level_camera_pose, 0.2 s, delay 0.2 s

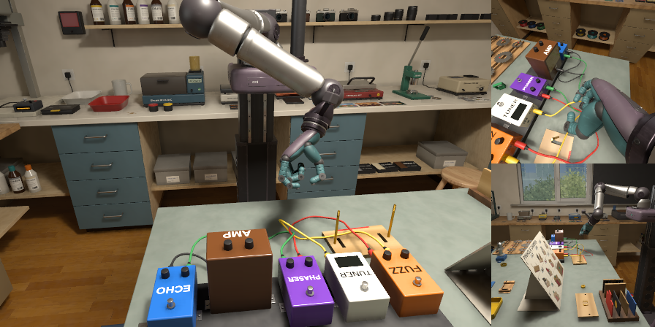R 134 347 630, 23 82 -52, -97 21 -11, 12, tips 18 28 106, 17 66 108, 6 44 74, -10 40 65, -21 39 59. Base. Camera 499, -1 41 91, 100 1 0
R533587407523582448403521489012t500500500i500500500m500500500r500500500l500500500 B500500500

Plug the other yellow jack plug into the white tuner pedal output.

R532584413523578442403521490013m499500500r500500501
